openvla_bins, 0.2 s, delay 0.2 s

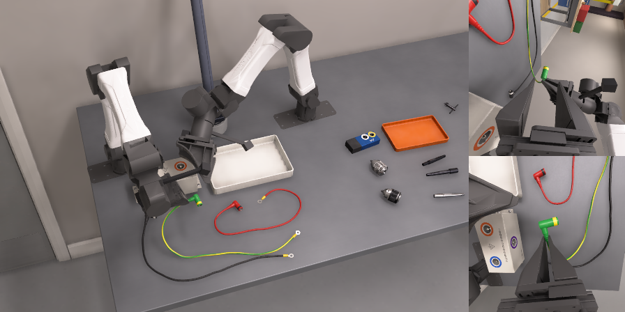R -125 113 1440, 24 49 84, 40 74 -55, 7. L -70 53 1470, -20 91 -37, -1 -38 -93, 42. Camera 1273, 2 -66 -75

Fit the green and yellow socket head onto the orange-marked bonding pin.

128 127 127 130 130 131 0 130 132 127 128 130 127 143
